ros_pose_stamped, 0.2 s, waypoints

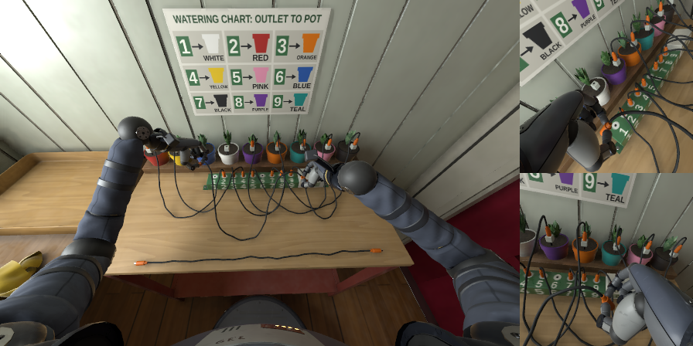R 500 -144 144, 14 41 -90, 96 -29 2, 2, tips 17 34 106, 19 57 108, 6 45 62, -10 43 56, -22 42 51. L 562 210 150, -12 -20 -97, -88 48 1, 2, tips 17 -34 106, 20 -57 108, 6 -45 63, -10 -43 56, -22 -42 51. Base. Head 0 48. Camera 129 0 592, 67 0 -74, 0 -100 0
right_pose: {position: {x: 0.5002, y: -0.1436, z: 0.1443}, orientation: {x: -0.782, y: -0.582, z: -0.185, w: 0.125}}
right_gripper: {position: 0.0022}
right_thumb: {thumb_x: 0.0174, thumb_y: 0.0343, thumb_z: 0.1059}
right_index: {index_x: 0.0185, index_y: 0.0574, index_z: 0.1078}
right_middle: {middle_x: 0.0062, middle_y: 0.0455, middle_z: 0.0624}
right_ring: {ring_x: -0.0100, ring_y: 0.0432, ring_z: 0.0556}
right_little: {little_x: -0.0220, little_y: 0.0421, little_z: 0.0505}
left_pose: {position: {x: 0.5623, y: 0.2098, z: 0.1504}, orientation: {x: 0.509, y: -0.853, z: 0.056, w: 0.102}}
left_gripper: {position: 0.0018}
left_thumb: {thumb_x: 0.0173, thumb_y: -0.0343, thumb_z: 0.1059}
left_index: {index_x: 0.0199, index_y: -0.0575, index_z: 0.1079}
left_middle: {middle_x: 0.0065, middle_y: -0.0448, middle_z: 0.0626}
left_ring: {ring_x: -0.0104, ring_y: -0.0431, ring_z: 0.0557}
left_little: {little_x: -0.0220, little_y: -0.0422, little_z: 0.0508}
base: {forward: 0.0000, left: 0.0000, turn_left: 0.000}
head: {pan: -0.002, tilt: 0.837}

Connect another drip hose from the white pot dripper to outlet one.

right_pose: {position: {x: 0.5133, y: -0.1159, z: 0.1498}, orientation: {x: -0.787, y: -0.544, z: -0.246, w: 0.156}}
right_gripper: {position: 0.0000}
right_thumb: {thumb_x: 0.0179, thumb_y: 0.0386, thumb_z: 0.1039}
right_index: {index_x: 0.0194, index_y: 0.0527, index_z: 0.1054}
right_middle: {middle_x: 0.0063, middle_y: 0.0455, middle_z: 0.0623}
right_ring: {ring_x: -0.0102, ring_y: 0.0435, ring_z: 0.0555}
right_little: {little_x: -0.0216, little_y: 0.0421, little_z: 0.0504}
left_pose: {position: {x: 0.5899, y: 0.1842, z: 0.1365}, orientation: {x: 0.475, y: -0.860, z: 0.090, w: 0.165}}
left_gripper: {position: 0.0004}
left_thumb: {thumb_x: 0.0186, thumb_y: -0.0446, thumb_z: 0.1006}
left_index: {index_x: 0.0208, index_y: -0.0467, index_z: 0.1016}
left_middle: {middle_x: 0.0065, middle_y: -0.0445, middle_z: 0.0633}
left_ring: {ring_x: -0.0101, ring_y: -0.0426, ring_z: 0.0557}
left_little: {little_x: -0.0212, little_y: -0.0413, little_z: 0.0508}
